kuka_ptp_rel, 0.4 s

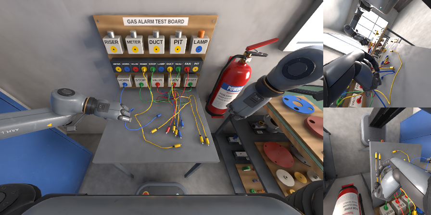R joints 80 120 -76 130 -69 68 69, 407 -307 955, 63 -29 -72, -44 63 -64, 6, tips 17 30 108, 25 63 109, 6 44 75, -13 40 67. L joints 44 106 -71 130 -13 38 49, 400 151 880, 31 -39 -86, 23 91 -33, 0, tips 18 -38 108, 24 -53 109, 6 -45 64, -14 -42 56. Torso joints 531. Base. Head 0 50. Camera 127 0 1282, 65 0 -76, 0 -100 0

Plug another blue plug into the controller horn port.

R: PTP_REL {A1 0.00, A2 -0.05, A3 0.01, A4 -0.02, A5 -0.02, A6 0.01, A7 0.03}
L: PTP_REL {A1 -6.55, A2 5.25, A3 -4.50, A4 1.79, A5 2.74, A6 0.93, A7 -11.94}
